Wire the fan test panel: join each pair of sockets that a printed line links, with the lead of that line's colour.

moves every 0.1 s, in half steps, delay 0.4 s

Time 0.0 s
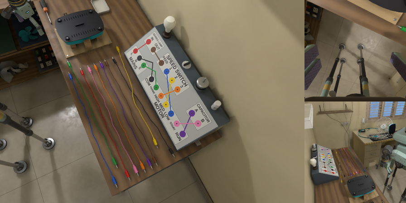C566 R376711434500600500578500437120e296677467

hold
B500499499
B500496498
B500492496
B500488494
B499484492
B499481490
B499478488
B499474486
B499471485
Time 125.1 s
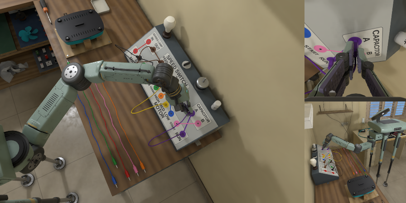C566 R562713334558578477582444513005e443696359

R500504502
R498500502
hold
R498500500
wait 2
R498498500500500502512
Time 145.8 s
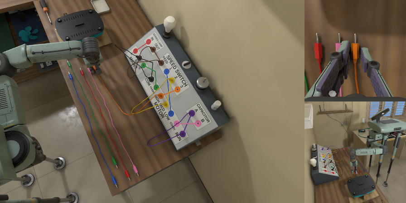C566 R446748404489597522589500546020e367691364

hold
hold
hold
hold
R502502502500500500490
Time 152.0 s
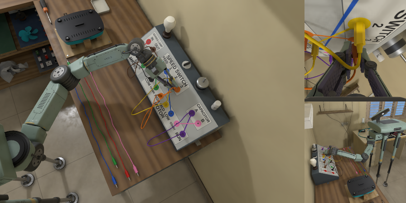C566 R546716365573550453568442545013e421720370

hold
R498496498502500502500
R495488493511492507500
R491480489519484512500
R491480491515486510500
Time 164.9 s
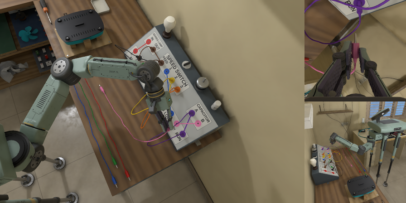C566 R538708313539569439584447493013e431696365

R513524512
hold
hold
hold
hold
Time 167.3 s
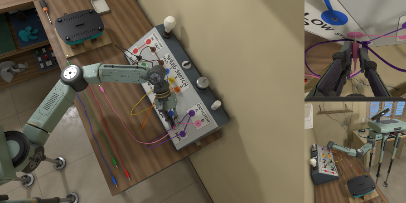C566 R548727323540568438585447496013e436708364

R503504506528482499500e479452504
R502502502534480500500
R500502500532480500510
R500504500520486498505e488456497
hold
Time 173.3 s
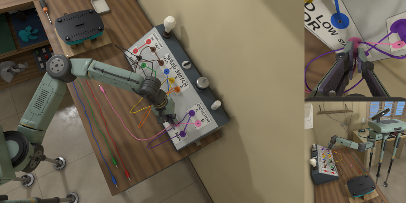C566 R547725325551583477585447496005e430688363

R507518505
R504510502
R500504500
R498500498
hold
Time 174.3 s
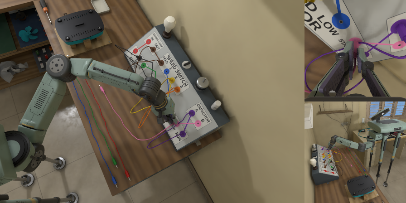C566 R547725325551583478585448497005e430687363

R500500500
R498496500
R487476505
R475454509e476478501
R464428514e473482503
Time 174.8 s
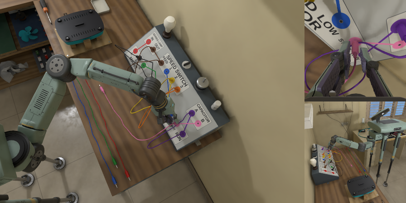C566 R547725325551583478585447497018e430687363

R454410517500500502503e473488505
R437410521501496508503e475492505
R414420528504488517503e470484502
R394454532507480527500e463486504
R379486538508474535500
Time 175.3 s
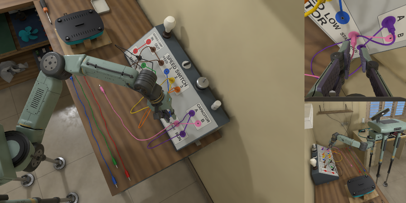C566 R541714327551583478585447497018e425684363

R372510541510474535500
R374518544510476531500
R376522546513476530500
R379528552513476530500e420478493
R386534561515474528500e423480489
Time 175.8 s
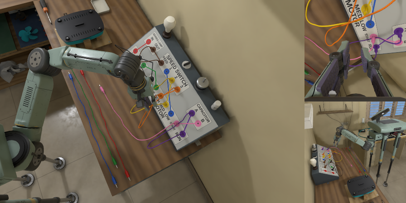C566 R515701335535593490593465508021e415680364

R391540570515474528500e429488490
R400546579515474528500e439494491
R412550582517474526500e449496492
R420556583518476522500e458514499
R433558573516482518500e465524504
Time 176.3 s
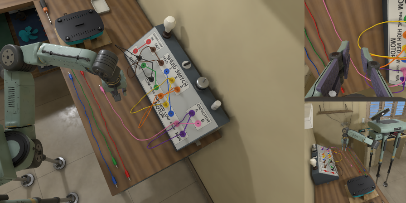C566 R483707349512599507595486527021e394675364

R449564558509488511500e469528506
R465564540503494506500
R479560524
R489554511502500500500
R498532502
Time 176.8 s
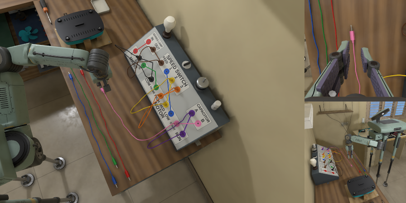C566 R462722370491597521589499545021e380677363

R500508500
R500500500
hold
R500502500
R504514496500492500500
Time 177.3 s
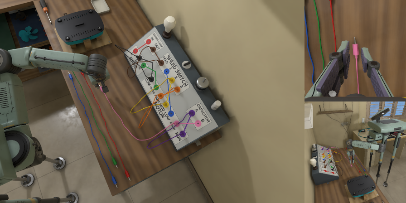C566 R458734374489597522589500546021e375684364

R507530495500484500500
R507540493500486500500
R505542495500492500500e507510505
R502540496
R502532498
R502524498
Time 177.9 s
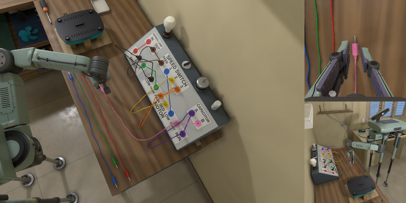C566 R459738374487597521585500552021e376685365

R500518500
R500512500
R500504500
R500502500500500500487
hold
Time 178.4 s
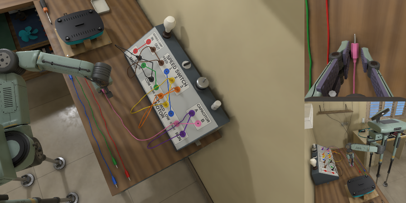C566 R460747373487597521584500554021e378688367

hold
hold
hold
hold
hold
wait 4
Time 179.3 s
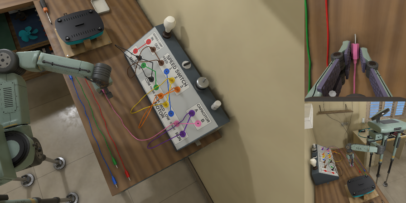C566 R460748373487597520584500554017e378689367

hold
R504474498
R511446491498500500500
R529424475495502495500e521466492
R549414457491504489500e533464494
R570416440482508480500e536482500
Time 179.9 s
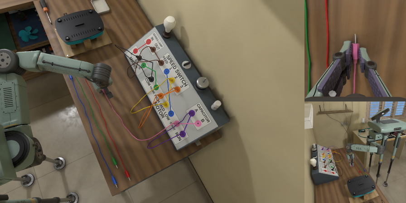C566 R460748373487597521584500554013e378689367

R583426427475510471500e535504508
R590434422472512466500e537518512
R594436420470514462500e541522513
R600440421468514460500e545528513
R604446422469514458500e549534514
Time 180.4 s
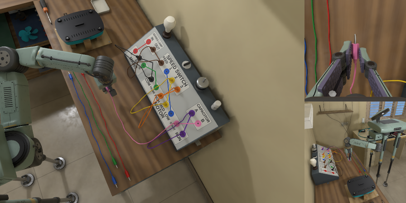C566 R468731366493598516585498552013e384682366

R605454426471514458500e553542514
R611456428473512457500e559546513
R617462433473512457500e563550509
R620468436475512457500e566552506
R622474442477510457500e572554500
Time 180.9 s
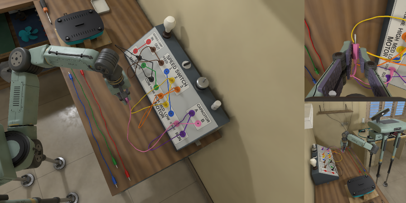C566 R495712343528595486588481544013e396688369

R625478444477508457500e575562497
R629486447477508459500e582564489
R626494452480506461500e580562483
R617506463485504470500e573554478
R608520474490502479500e571544474
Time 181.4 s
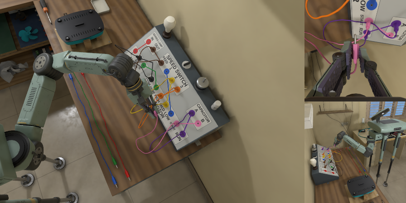C566 R525702326557573461581459541013e413699370

R586534492495500487500e557532476
R566544504
R547548514
R531540514
R515524510
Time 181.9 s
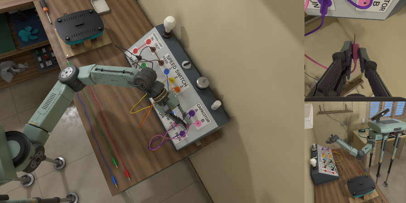C566 R557701314571547448570444544013e435713365

hold
hold
hold
hold
R503510506
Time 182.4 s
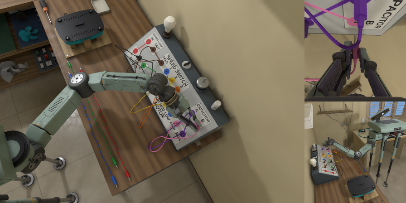C566 R568711316572545447568442545013e442719362

R507516513
R507518513
R505512509
R503508506
R501508506
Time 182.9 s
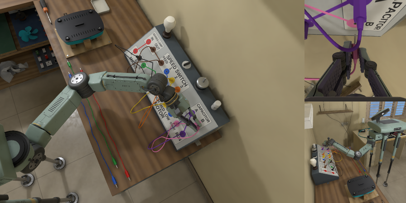C566 R569712317572545448568442545013e442719362

R502506504
R502504502
hold
R500502502
hold
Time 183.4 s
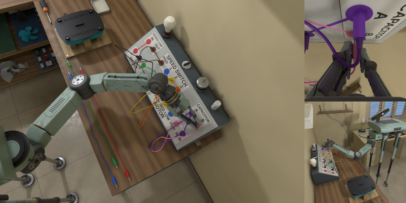C566 R570715319572545448568442545013e442722361

hold
R499502506
R497504510
R494504513
R494506515
R496508514
R496508514502496502500
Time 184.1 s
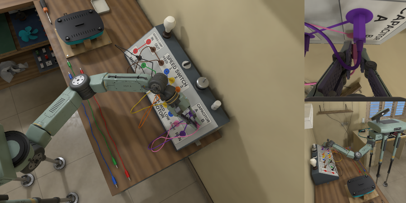C566 R570715320572545447568442545013e442722361

R499508510511488509500e493460507
R501506506522482517500
R502504500528478519500
R500502500526478517510
R500502500519486512505
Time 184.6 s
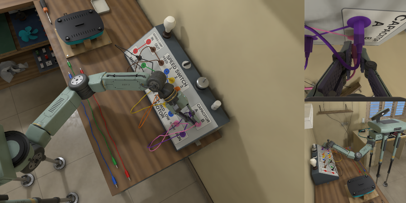C566 R568715322573545448568442545013e441723362

hold
R500498500
R498496500502498500500
R493488493511490507500
R489480489519484512500
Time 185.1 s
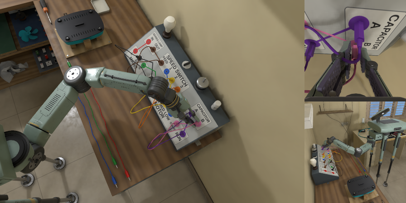C566 R568716323572563471568442545018e441706362

R491480489515488510500
R496490496
hold
R500500500
R498498500500500500482
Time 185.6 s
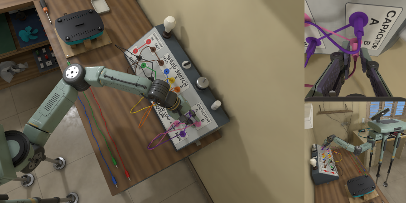C566 R567714322571568480568442545018e442699360

hold
R500500500
hold
hold
hold
